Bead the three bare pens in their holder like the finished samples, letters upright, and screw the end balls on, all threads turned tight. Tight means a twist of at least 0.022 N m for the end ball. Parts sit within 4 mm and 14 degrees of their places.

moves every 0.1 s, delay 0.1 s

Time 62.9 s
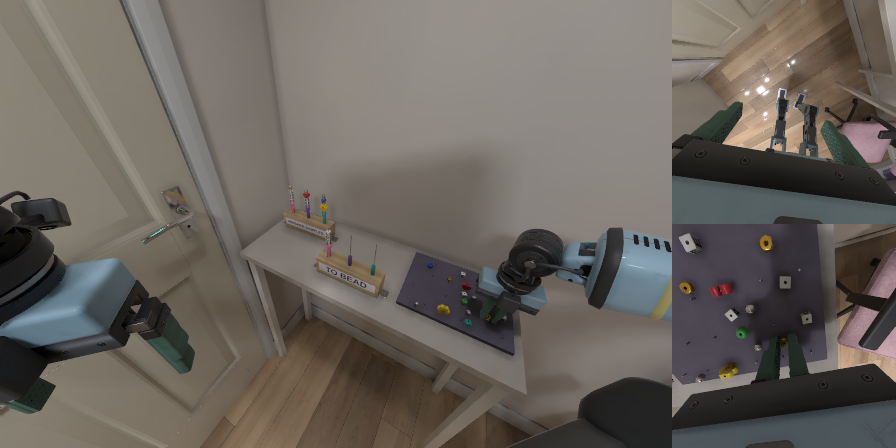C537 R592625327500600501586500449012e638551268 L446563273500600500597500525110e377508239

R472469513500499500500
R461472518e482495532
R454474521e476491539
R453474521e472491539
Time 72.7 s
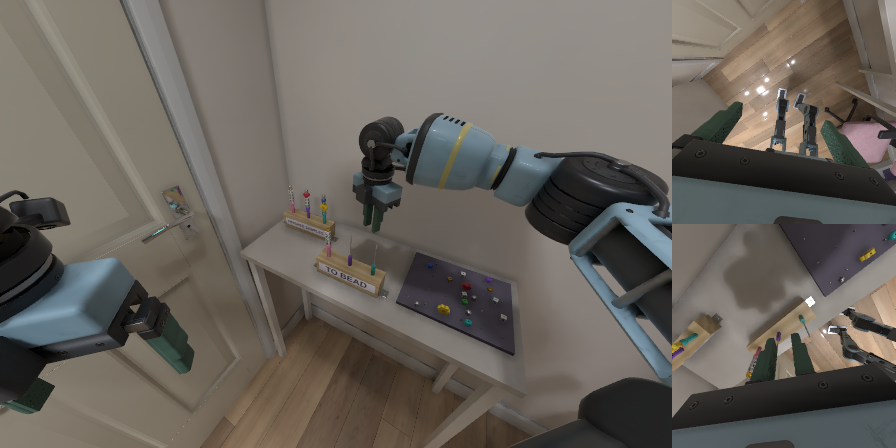C537 R528588362500600501547501412021e589540312 L446563273500600500597500525110e377508239

R549524485500526500500
R548524486500525500500e545508478
R549524486499525500500e542507476
R548523486499525500500
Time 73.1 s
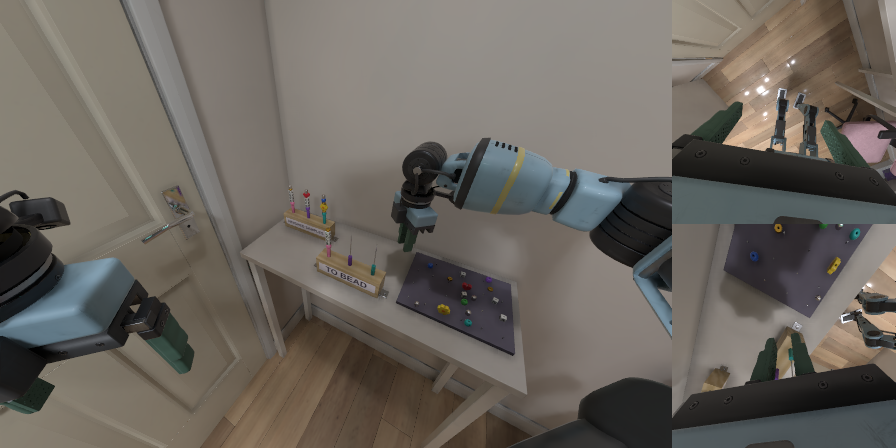C537 R549599356500600501510501401021e609544303 L446563273500600500597500525110e377508238

R548523485500526500500
R549523485500526500500
R549524485500525500500
R548524486500525500500
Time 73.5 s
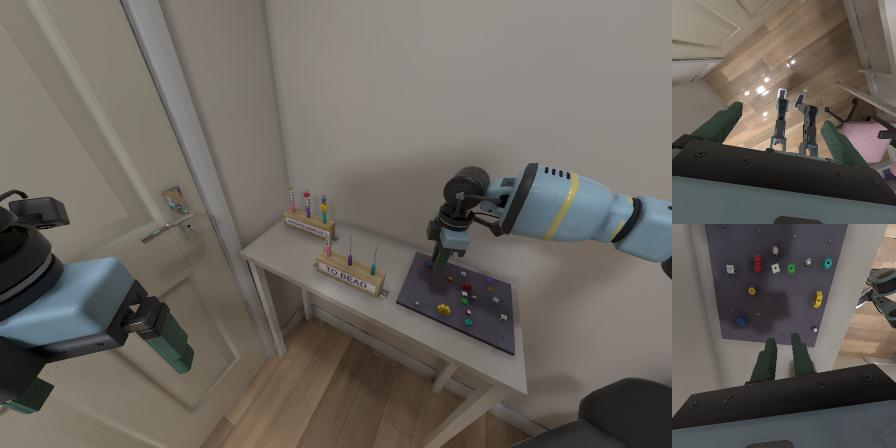C537 R570609349500600501472501404021e623548290 L446563272500600500597500525110e377508238

R548523486500525500500
R540520488500522500500
R531517491500518500500
R519515495500511499500
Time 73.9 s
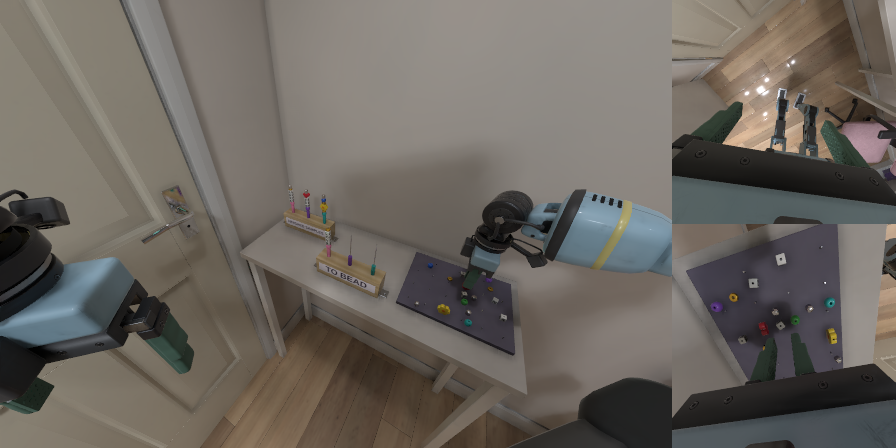C537 R589618343500600501441501419021e632550279 L446563272500600500597500525110e377508238

R510516498
R504512499500501500500
R502505499
hold
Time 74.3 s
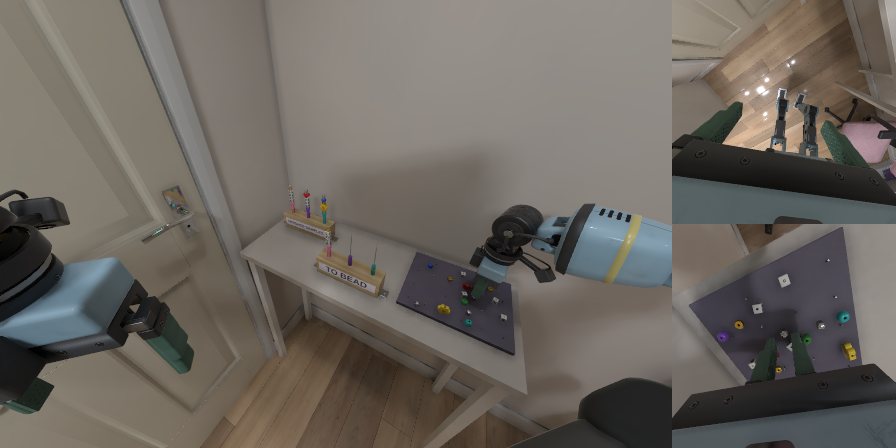C537 R593624342500600501435501424021e633551278 L446563273500600500597500525110e377508238

hold
R500506500
R500513500
R500516500
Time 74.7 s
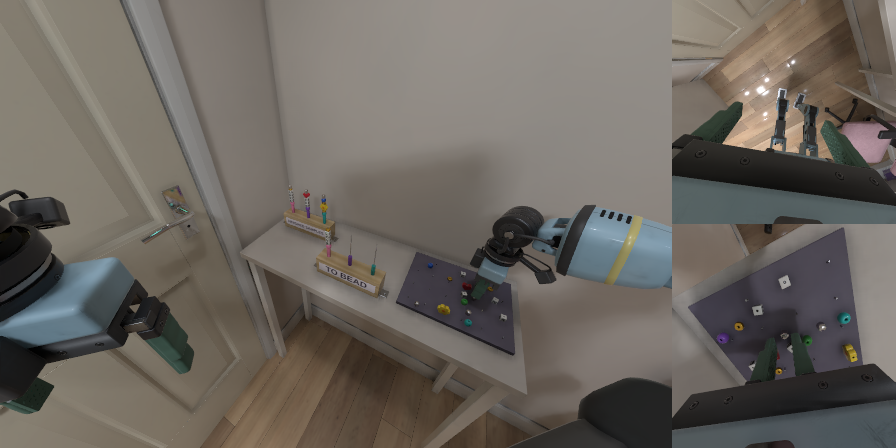C537 R593627342500600501436501424021e633552279 L446563273500600500597500525110e377508239

R500513500e498500503
R500508500
hold
hold
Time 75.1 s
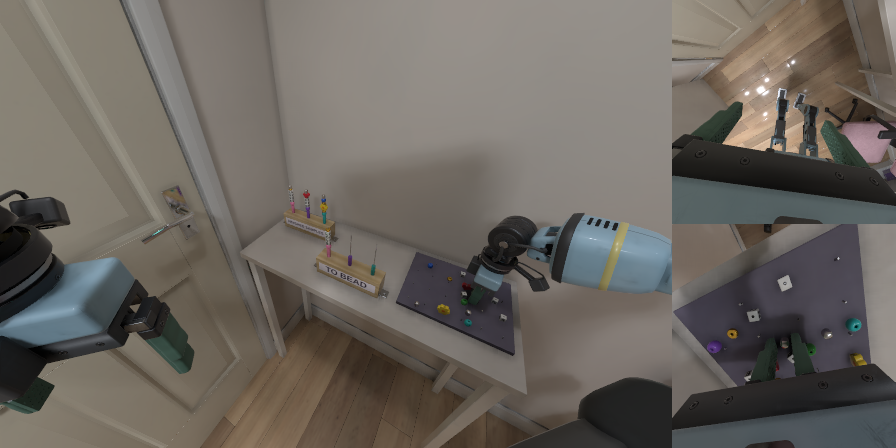C537 R593630342500600501436501424021e632552279 L446563273500600500597500525110e377508239

hold
R500500500500500500496
hold
R500500500500500500496
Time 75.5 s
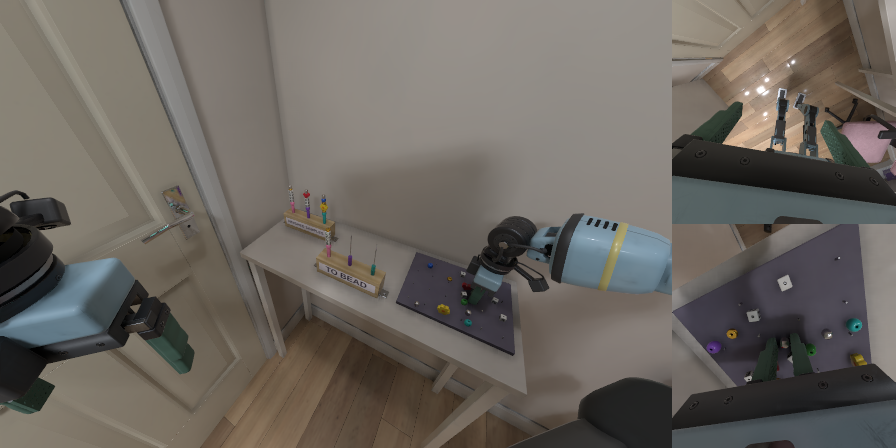C537 R593630342500600501436501424017e632552279 L446563273500600500597500525110e377508239

R500500500500500500496
R500500500500500500496
R500500500500500500496
hold
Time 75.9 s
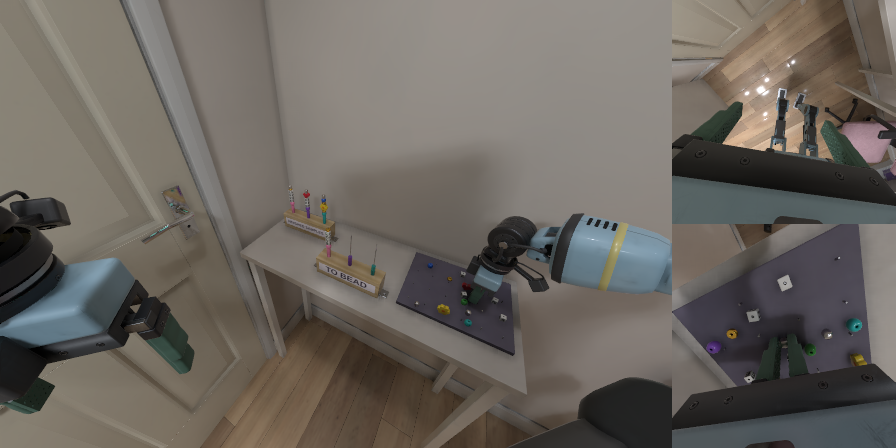C537 R593630342500600501436501423011e632552279 L446563273500600500597500525110e377508239

hold
R500494500500500500497
R499485500
R496475501
R491468503
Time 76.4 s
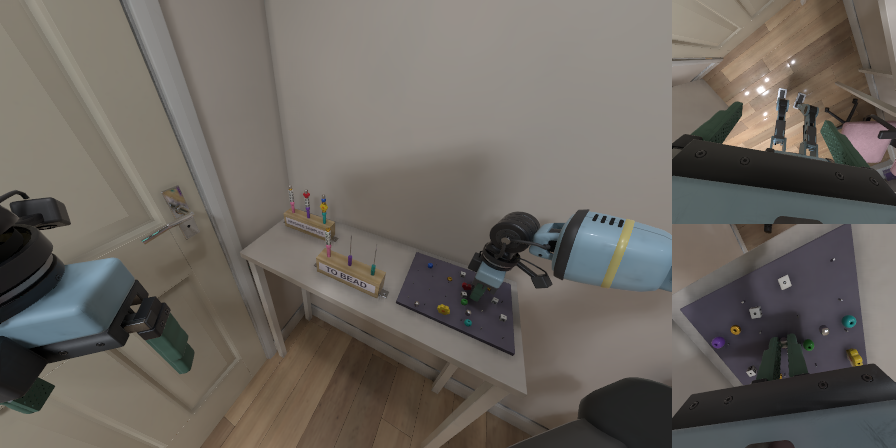C537 R593624342500600501436501424011e633551279 L446563273500600500597500525110e377508239

R486468504499495500500
R482476505499486500500
R476482507500476500500
R469485510500469500500
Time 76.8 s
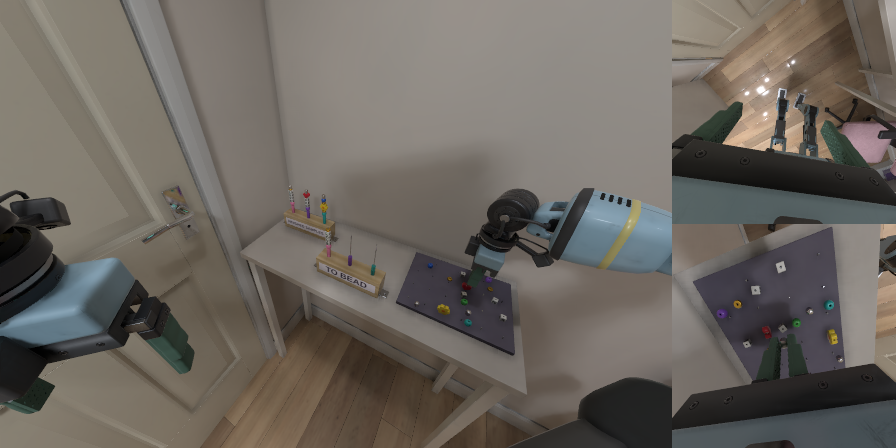C537 R585613345500600501452501412011e630549283 L446563273500600500597500525110e377508239

R462485511500464500500e480493524
R457485513500462500500e475492528
R455484513500462500500e472493528
R455484513499463500500e471495526
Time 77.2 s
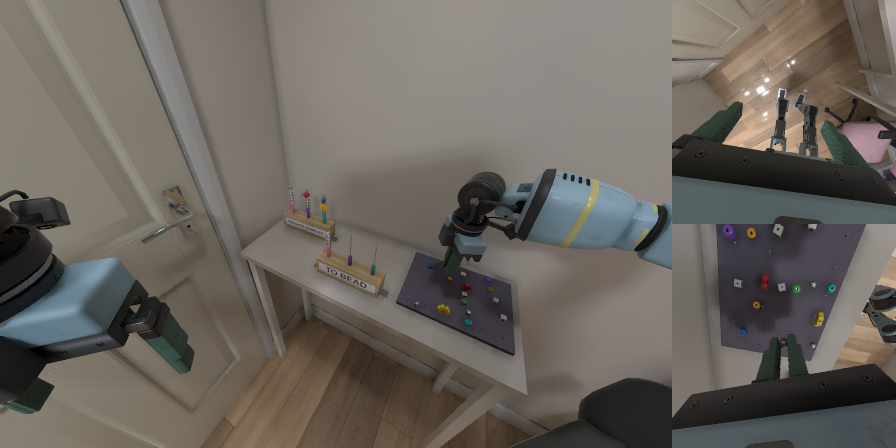C537 R567607350500600500505500400011e620546294 L446563272500600500597500525110e377508239

R455482514500463501500e467492526
R455485513500462500500
R454483514501462500500
R454485513500462500500
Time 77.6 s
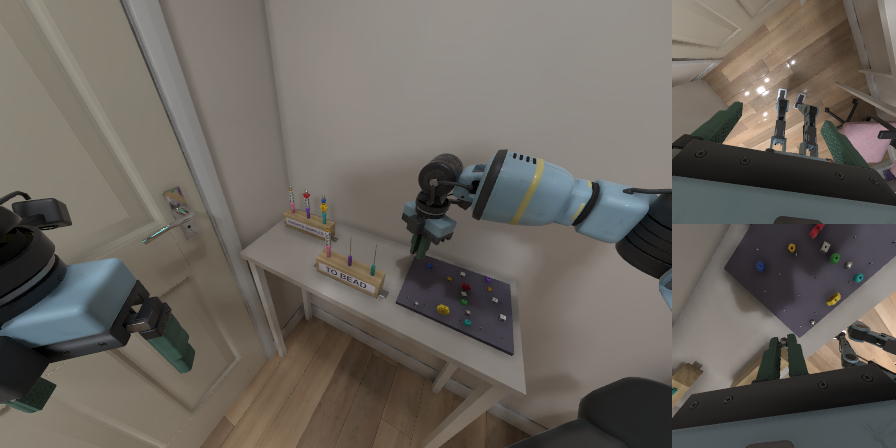C537 R547600356500600500558500418011e605544305 L446563273500600500597500525110e377508239

R454483513500462500500
R455483513500462500500
R455483514500462501500
R455484514500463500500
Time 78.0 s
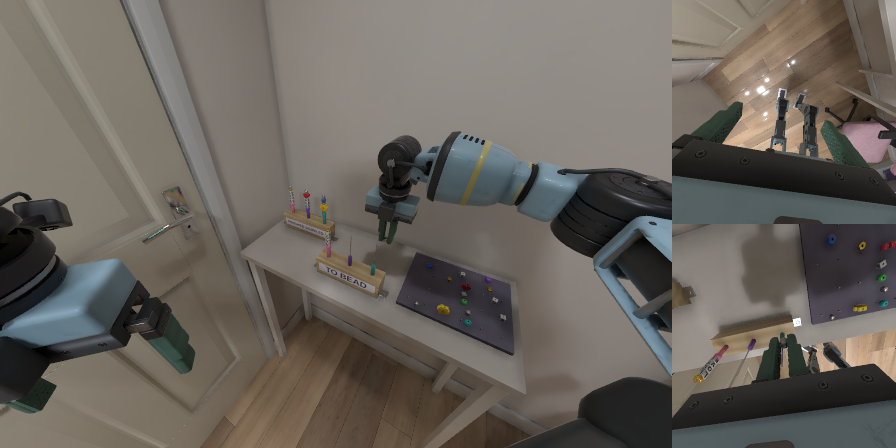C537 R528592362500600500593500462011e586541313 L446563273500600500597500525110e377508239

R455484514501463500500
R455484513501462500500
R456484513501462501500
R459485512501462501500
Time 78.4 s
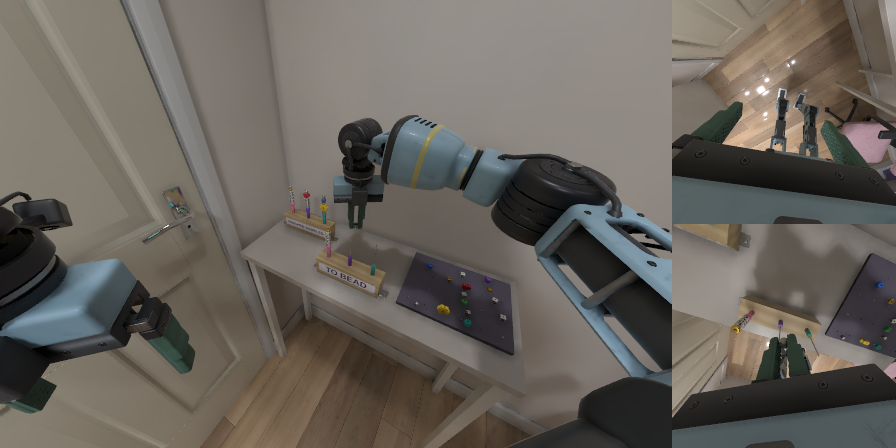C537 R508585368500600500598500518011e564538316 L446563273500600500597500525110e377508239

R465493511501467500500
R472505509501477500500
R481514506501487500500
R492517503
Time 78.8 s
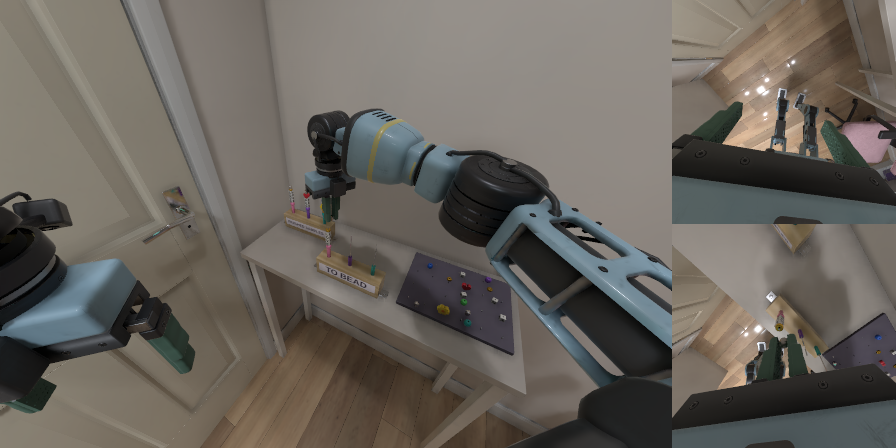C537 R496586372500600501586499551011e547539315 L446563273500600500597500525110e377508239

R498514501
hold
R500501500500500500500
hold
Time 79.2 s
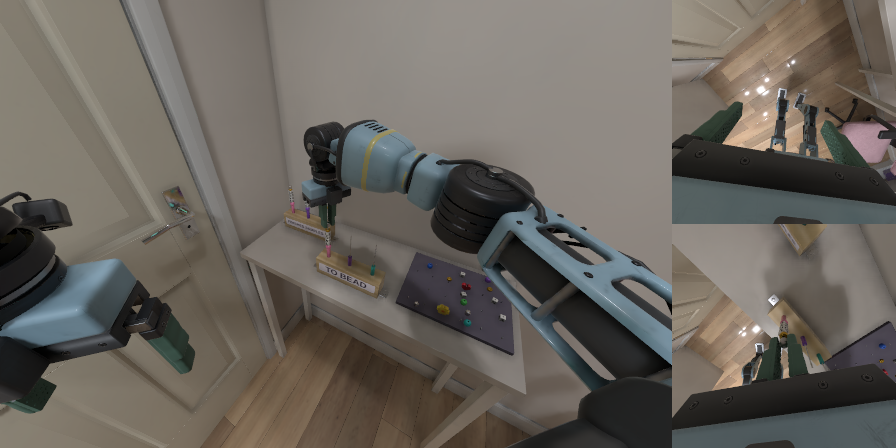C537 R495590372500600501585499552011e547541315 L446563273500600500597500525110e377508239

R500500500
R501501500
R501503500
R500505500
R500504500
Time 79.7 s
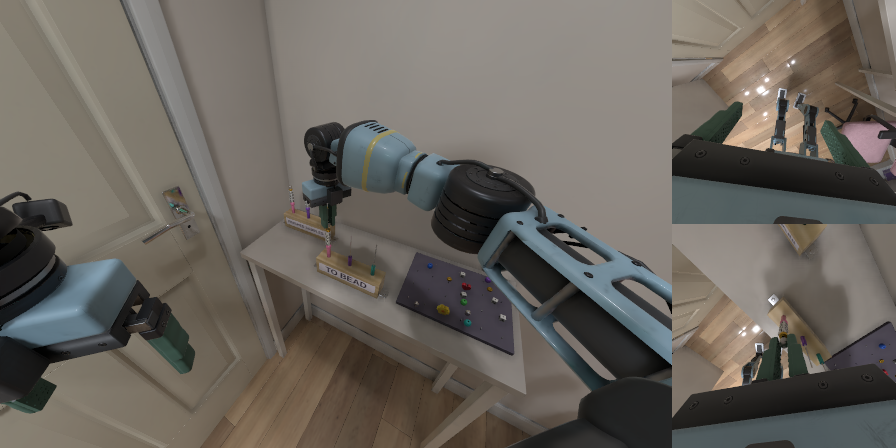C537 R496591372500600501585499552011e547541315 L446563273500600500597500525110e377508239

R500503500
R500503500
R500504500
R500503500
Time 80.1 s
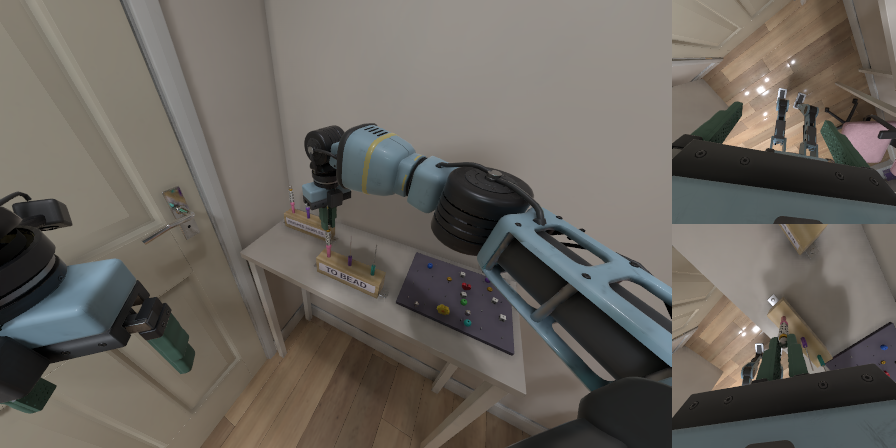C537 R496592372500600501585499552011e547542315 L446563273500600500597500525110e377508239

R500500500
hold
hold
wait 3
R500500500500523500500
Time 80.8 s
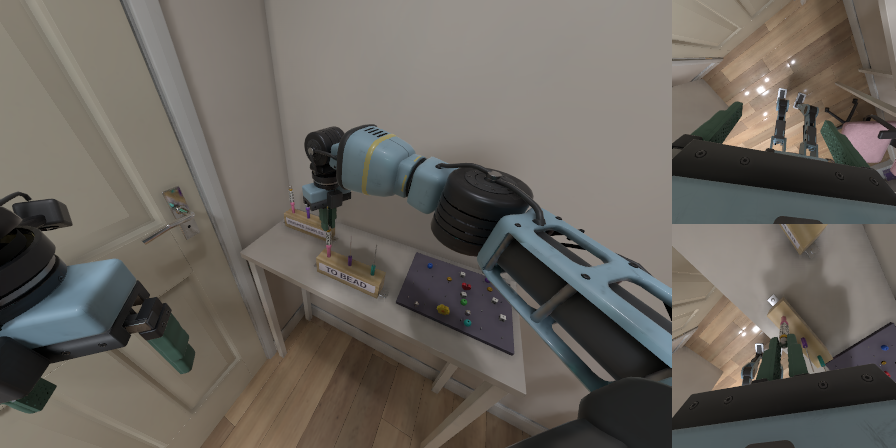C537 R495592372500600501585499552011e547542315 L446563273500600500597500525110e377508239

R500500500500546500500
R500500500500554500500
R500500501500555500500
R500500501500555500500
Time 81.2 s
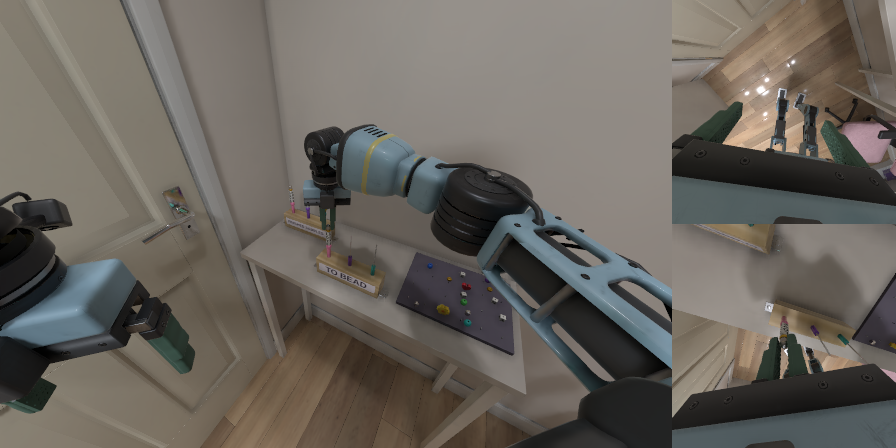C537 R495592372501600501598500481011e547542315 L446563273500600500597500525110e377508239

R500500500500556500500
R500500500500556500500
R500500500500555501500
R500501500500555501500
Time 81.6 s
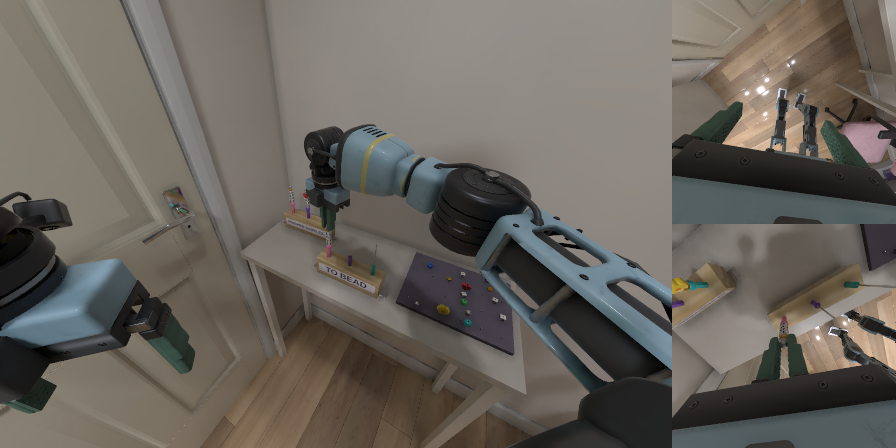C537 R495592372500600501553501415011e547542315 L446563273500600500597500525110e377508239

R500501500500555500500
R500501500500555500500
R500501501500555500500
R500501501500555500500
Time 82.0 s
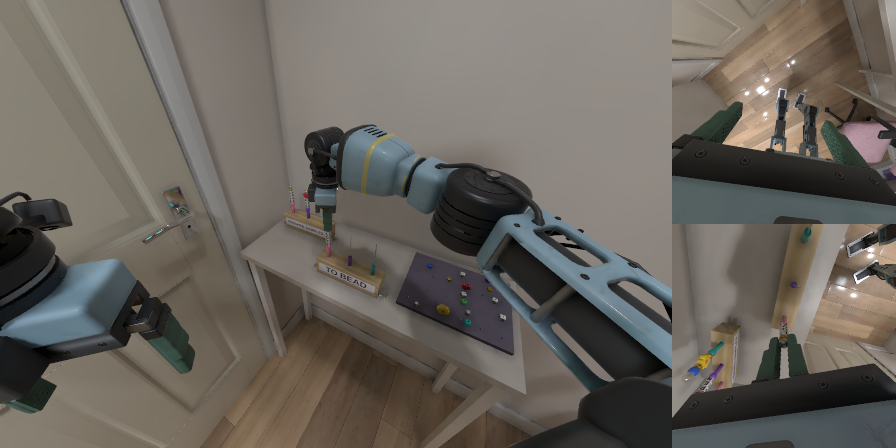C537 R495592372500600501474501403011e547542315 L446563273500600500597500525110e377508239

R500501500500555500500
R500501500500555500500
R500501500500556500500
R500501500500555500500
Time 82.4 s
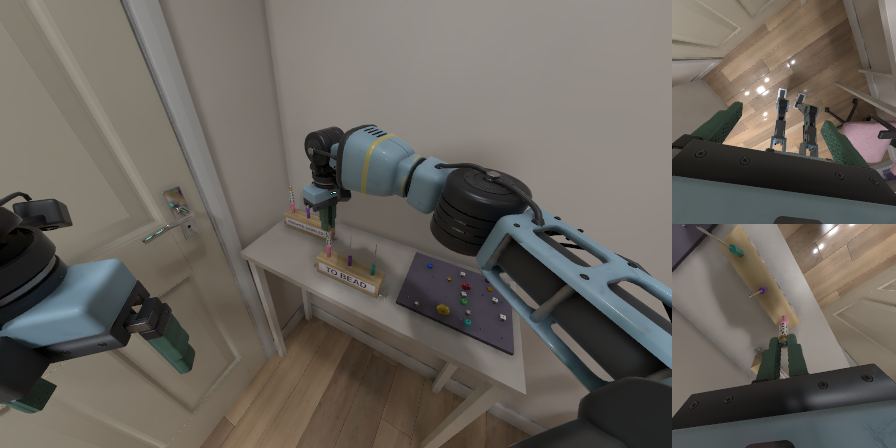C537 R495592372500600501412501453011e547542315 L446563273500600500597500525110e377508239

R500501500500555500500
R500501501500555500500
R500501500500555500500
R500501500500556500500
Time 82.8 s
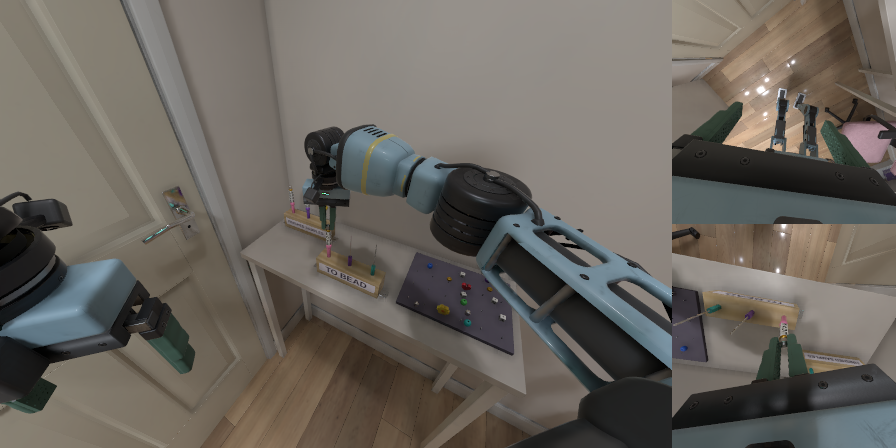C537 R495592372501600501406500533011e547542315 L446563273500600500597500525110e377508239

R500501500500556500500
R500501500500555500500
R500501500500555500500
R500501500500556500500
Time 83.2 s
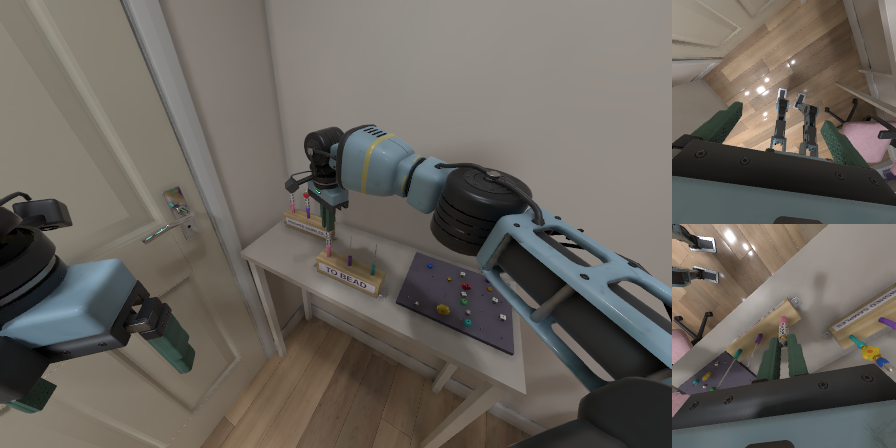C537 R495592372501600501460499592011e547542315 L446563273500600500597500525110e377508239

R500501500500555501500
R500501500500555501500
R500501501500552500500
R500501500500533500500
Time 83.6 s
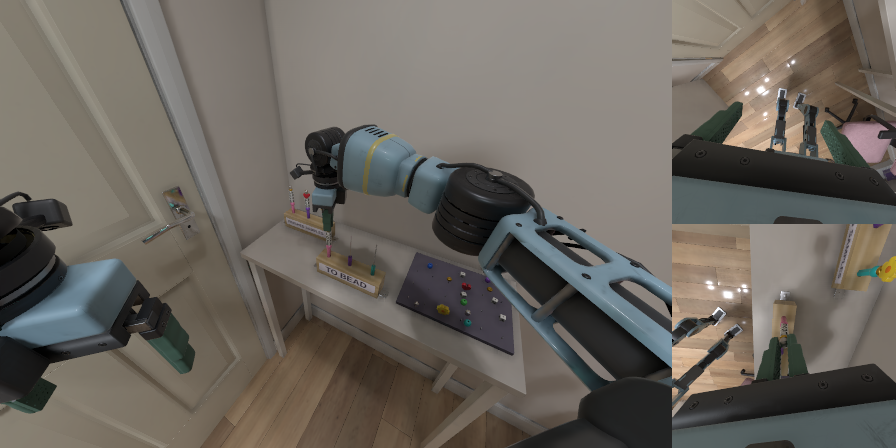C537 R496592372500600501538499592011e547542315 L446563273500600500597500525110e377508239

R500501500500512500500
hold
hold
R500501500500500500507
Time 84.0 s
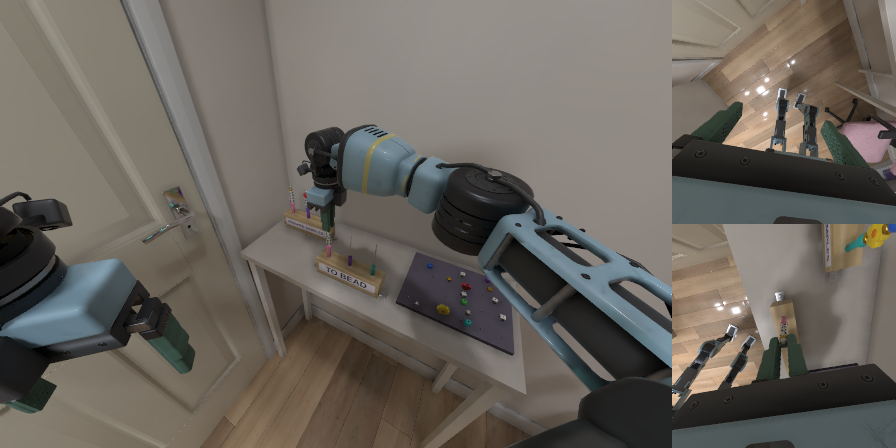C537 R496592372500600501548499588011e547542315 L446563273500600500597500525110e377508239

hold
hold
hold
R500500500500496500500
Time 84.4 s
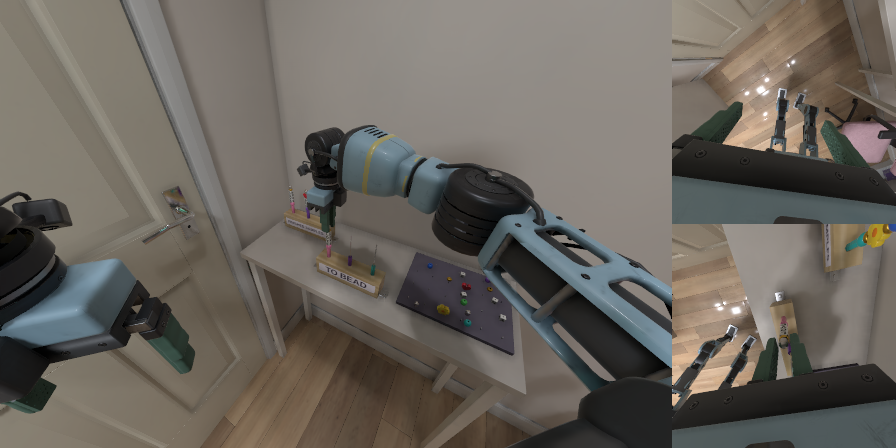C537 R496593372500600501548499587018e547542315 L446563273500600500597500525110e377508239

R500500500500476500500
R499500500500456500500
R499500500500446500500
R500500500500444500500
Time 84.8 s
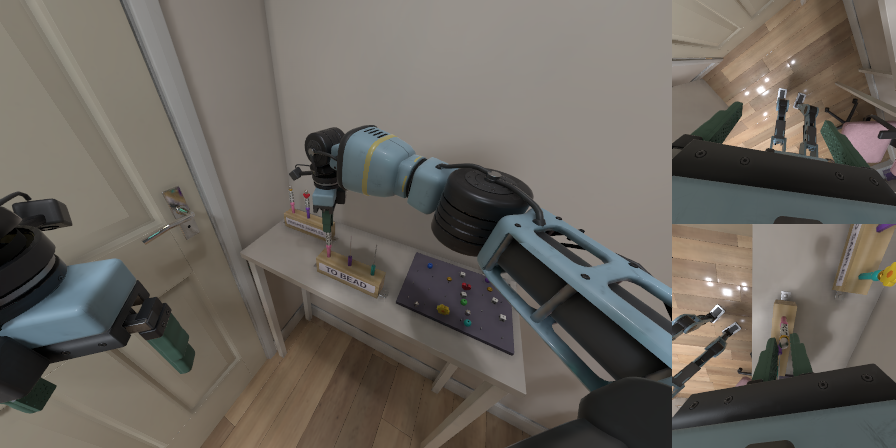C537 R495593372500600501496499600018e547542315 L446563273500600500597500525110e377508239

R501500500500444500500
R500500500500444500500
R500500500500444500500
R500500500500444500500
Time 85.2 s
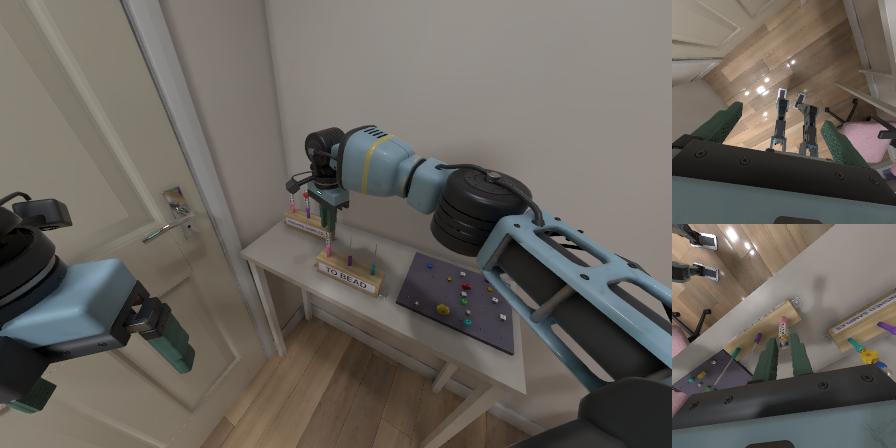C537 R495593372500600501424500565018e547542315 L446563273500600500597500525110e377508239

R500500500501444500500
R500500500501444500500
R500500500500444500500
R500500500500444500500
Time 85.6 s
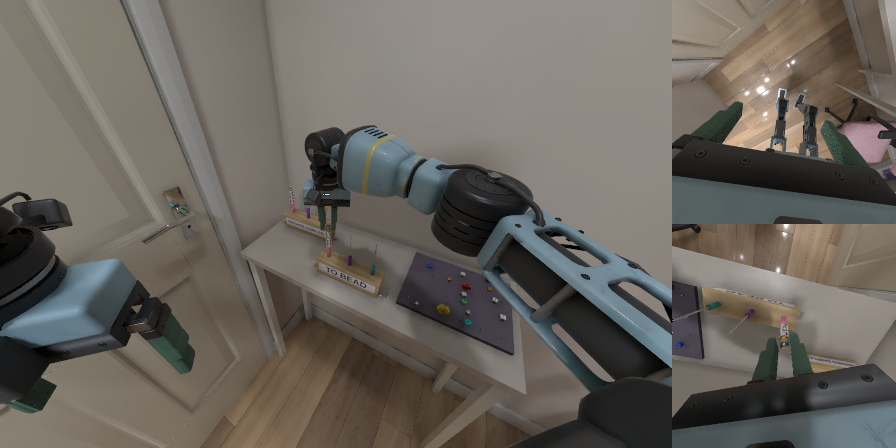C537 R496593372500600501401500487018e547543315 L446563273500600500597500525110e377508239

R500500500500444500500
R500500501500444500500
R500500500500444500500
R500500500501444500500
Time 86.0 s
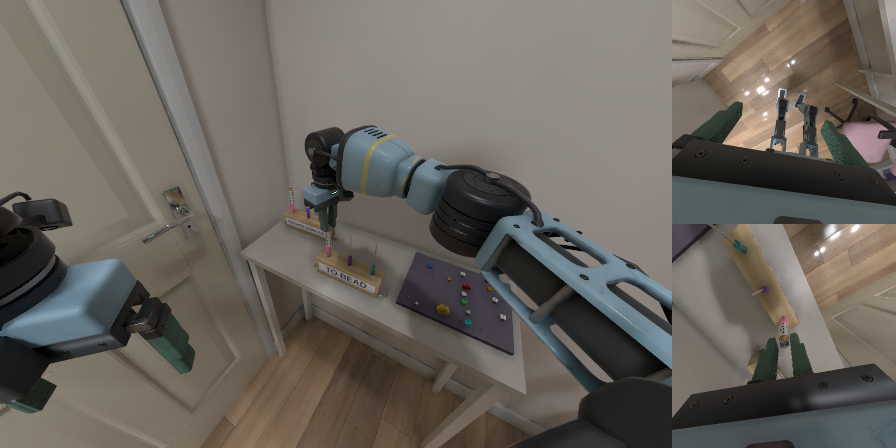C537 R495593372500600501443501418018e547543315 L446563273500600500597500525110e377508239

R500500500501444500500
R500500500500444500500
R500500500500444499500
R500500500500444500500
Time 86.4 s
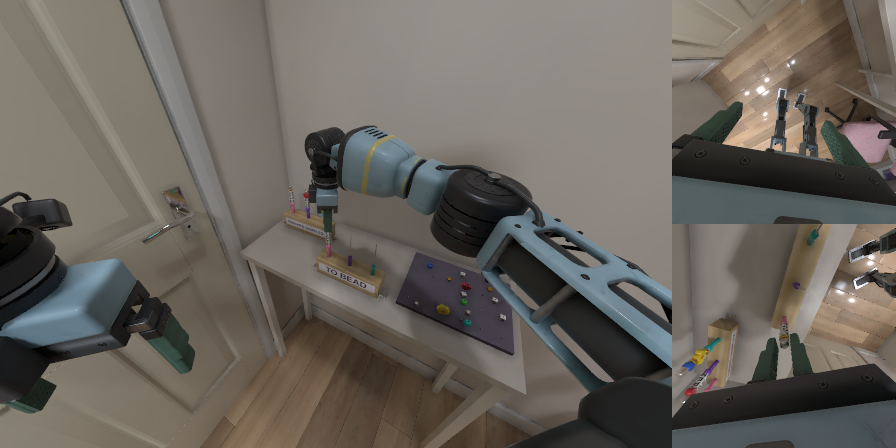C537 R495593372500600501523501403018e547543315 L446563273500600500597500525110e377508239

R500500500500444500500
R500500500500444500500
R500500500500444500500
R500500500500444500500
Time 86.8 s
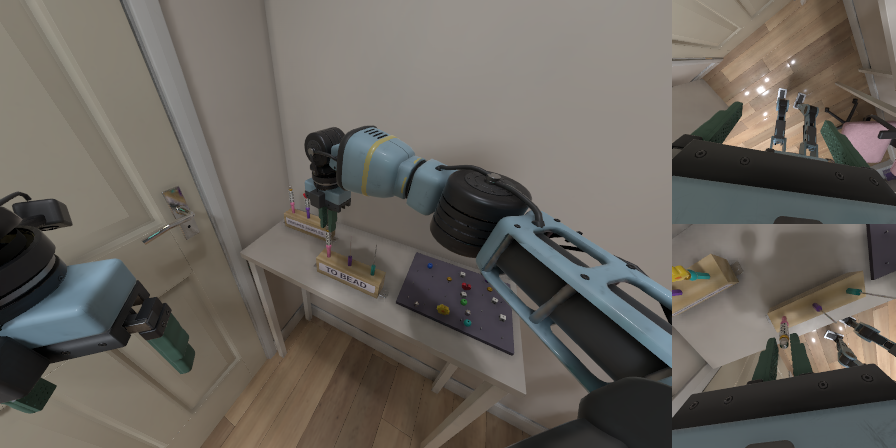C537 R495592372500600501587500451018e547543315 L446563273500600500597500525110e377508239

R500500500500444500500
R500500500500444500500
R500500500500445500500
R500500500500448500500
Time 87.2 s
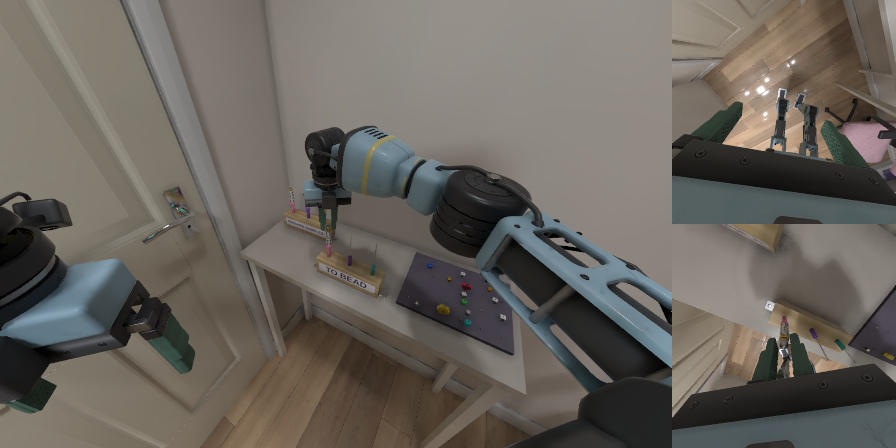C537 R495593372500600501595500531018e547543315 L446563273500600500597500525110e377508239

R500500500500467500500
R500500500500488500500
hold
hold
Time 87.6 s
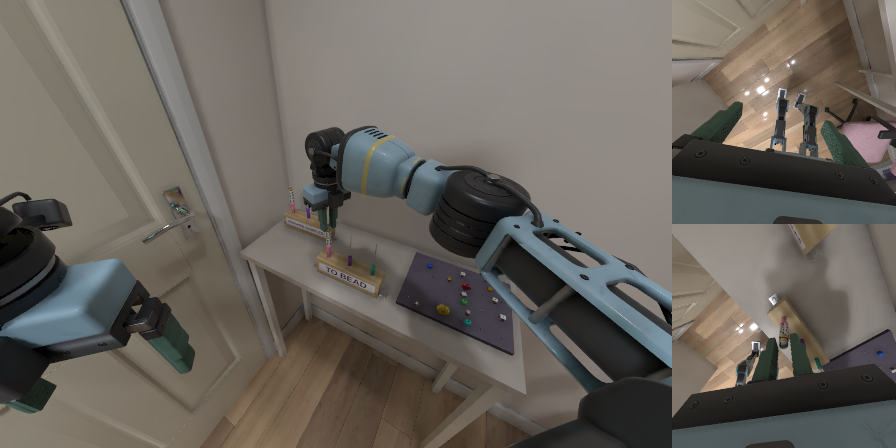C537 R496593372500600501582500558018e547543315 L446563273500600500597500525110e377508239

R500500500501500500496
hold
hold
hold
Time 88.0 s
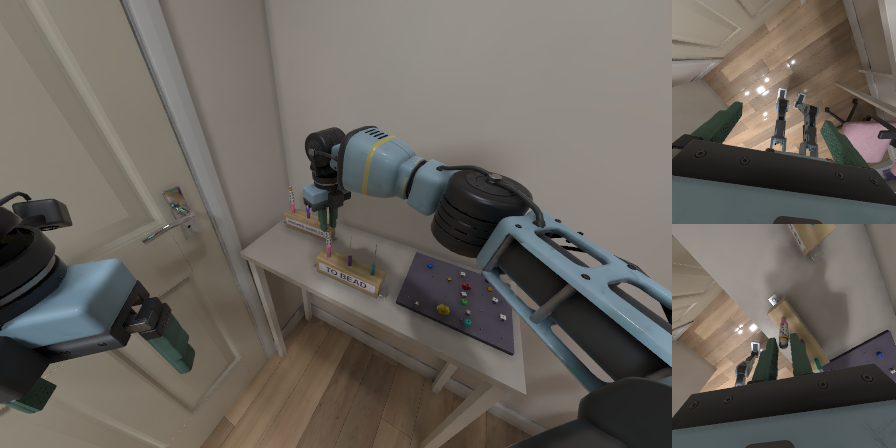C537 R496593372500600502581499558018e548543315 L446563273500600500597500525110e377508239

hold
hold
R500500500500500500496
hold
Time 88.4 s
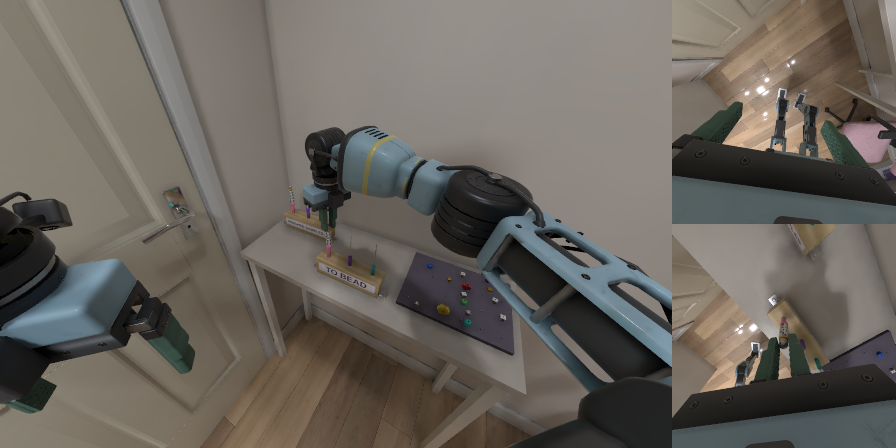C537 R496593372500600502582499558011e548543315 L446563273500600500597500525110e377508239

R500500500500500500497
hold
R500500500500504500500
R500500500499522500500
R500500500499541500500
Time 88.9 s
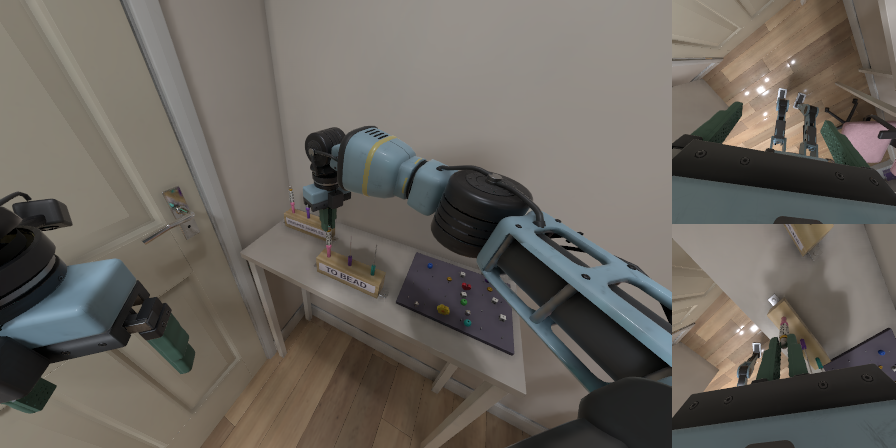C537 R496593372500600501588499547011e547543315 L446563273500600500597500525110e377508239

R500500500500550500500
R500500500500552500500
R500500500500553500500
R500500500500553500500
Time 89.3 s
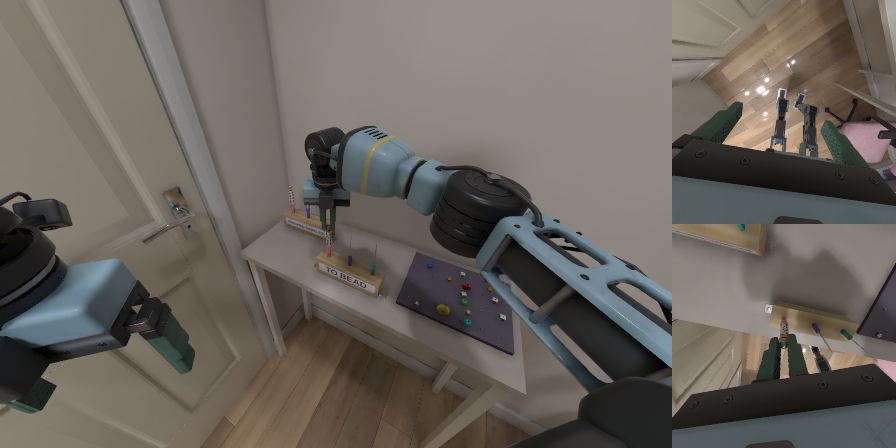C537 R495593372500600501596500472011e547543315 L446563273500600500597500525110e377508239

R500500500500552500500e500496500
R500500500500552500500
R500500500500552500500
R500500500500553500500
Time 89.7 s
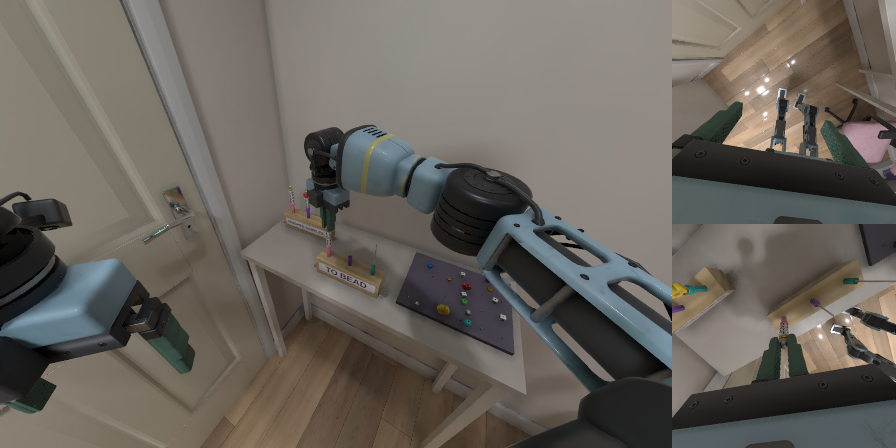C537 R495592372501600501549500413011e547542315 L446563273500600500597500525110e377508239

R500500500500552500500
R500500500500553500500
R500500500500552500500
R500500500500552500500
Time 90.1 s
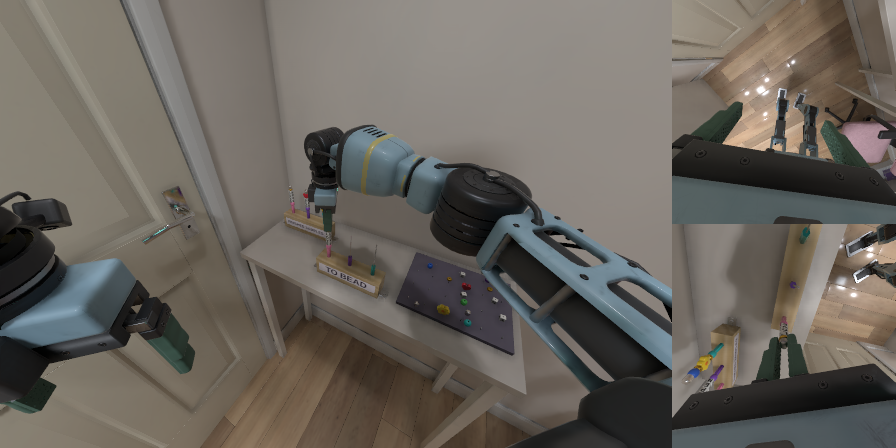C537 R495593372501600501474501404011e547542315 L446563273500600500597500525110e377508239

R500500500501552500500
R500500501501552500500
R500500501500552500500
R500500500500553500500
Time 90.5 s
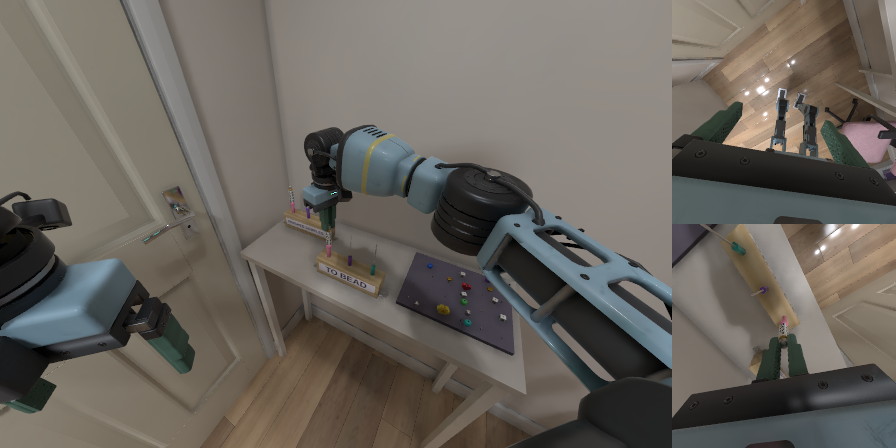C537 R495593372501600501414501449011e547542315 L446563273500600500597500525110e377508239

R500500500500553500500
R500500500500552500500
R500500500500552500500
R500500500500552500500
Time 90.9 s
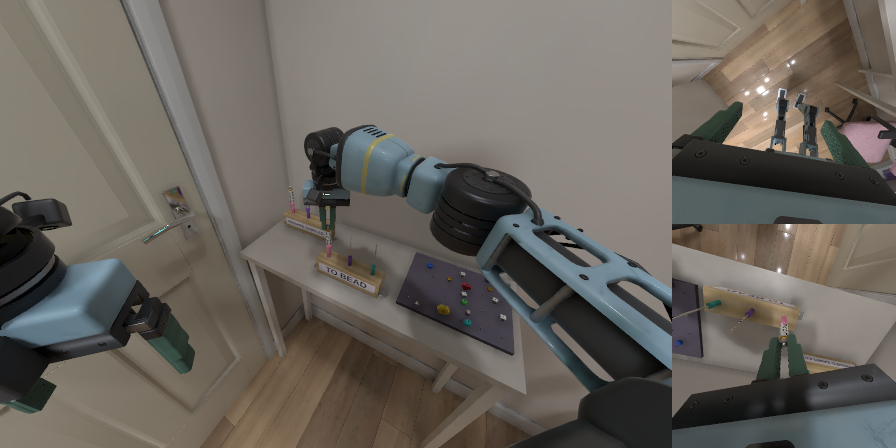C537 R495593372501600501403501525011e547542315 L446563273500600500597500525110e377508239

R500500500500553500500
R500500500500553500500
R500500500500552500500
R500500500500552500500
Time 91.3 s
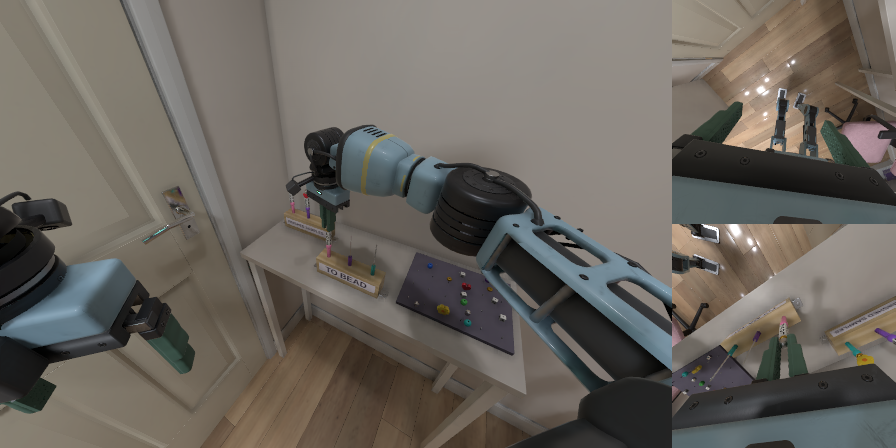C537 R495593372501600501449500586011e547542315 L446563273500600500597500525110e377508239

R500500500500552500500
R500500500500552500500
R500500500500553500500
R500500500500549500500
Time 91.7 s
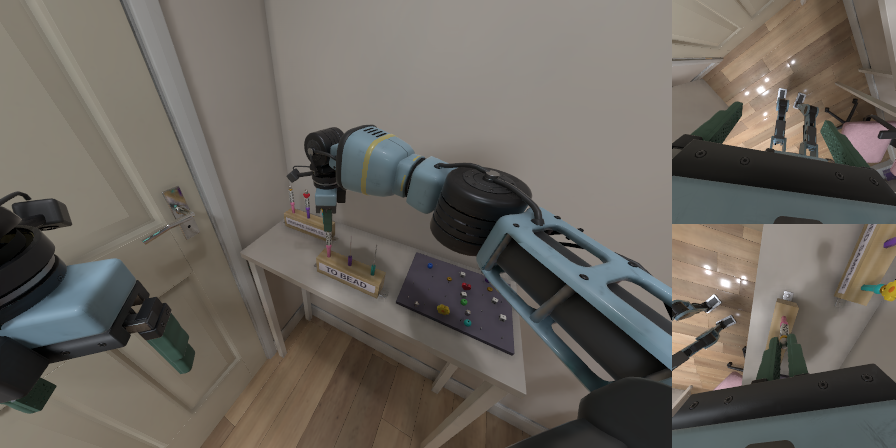C537 R495593372501600501524499597011e547542315 L446563273500600500597500525110e377508239

R500500500500531500500
hold
hold
hold
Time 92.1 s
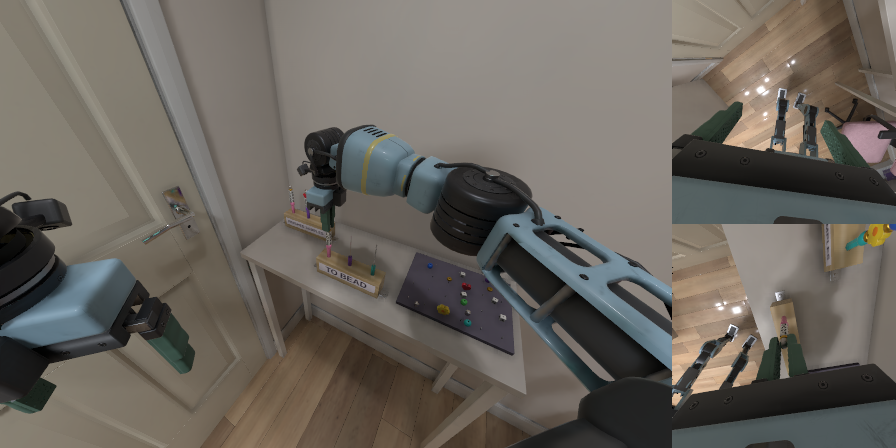C537 R495593372501600501549499587011e547542315 L446563273500600500597500525110e377508239

R500500500501500500507
hold
R500500501500500500500
hold
R499500500500487500500
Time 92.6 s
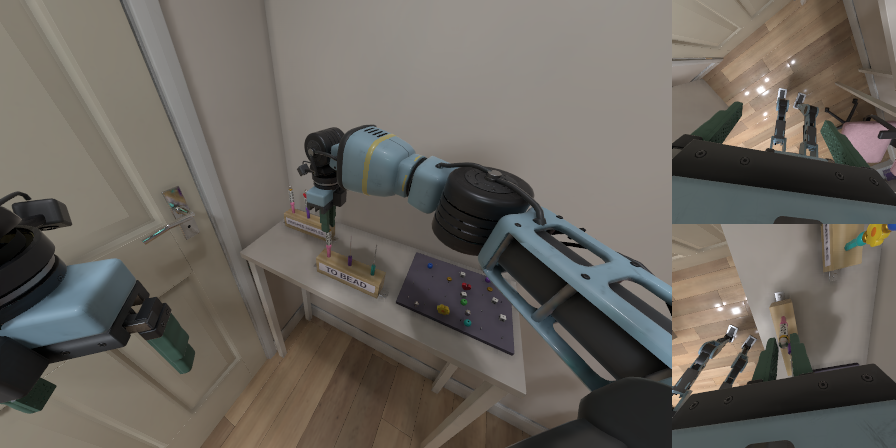C537 R495593372501600501549499587018e547542315 L446563273500600500597500525110e377508239

R500500499500465500500
R501500500500450500500
R501500500500445500500
R500500500500444500500
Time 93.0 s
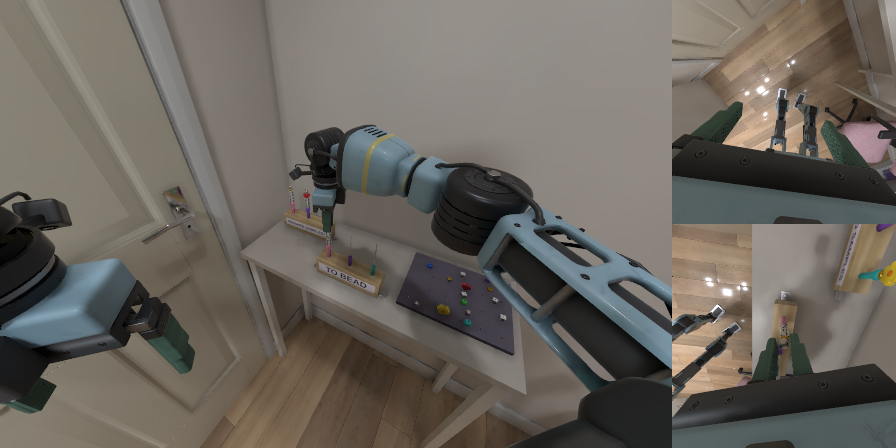C537 R496592372500600501497499600018e547542315 L446563273500600500597500525110e377508239

R499500500500444500500
R499500500500444500500
R500500500500444500500
R501500500500445500500
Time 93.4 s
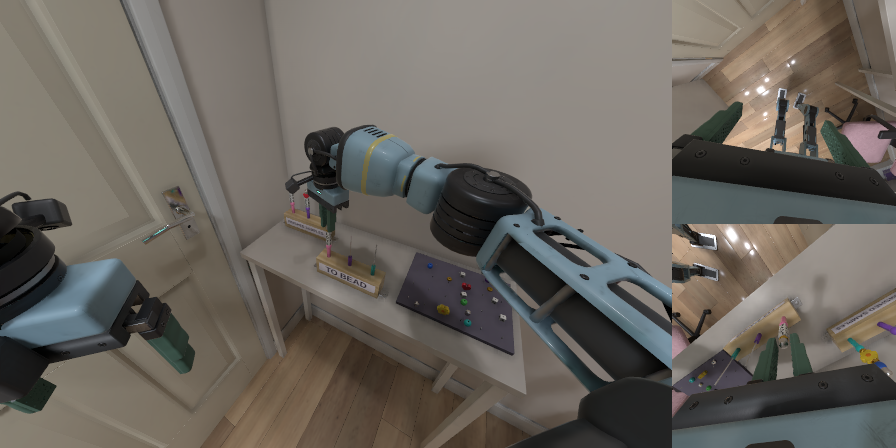C537 R495592372500600501424500565018e547542315 L446563273500600500597500525110e377508239

R500500500501445500500
R500500500501444500500
R500500500500444500500
R500500500500444500500
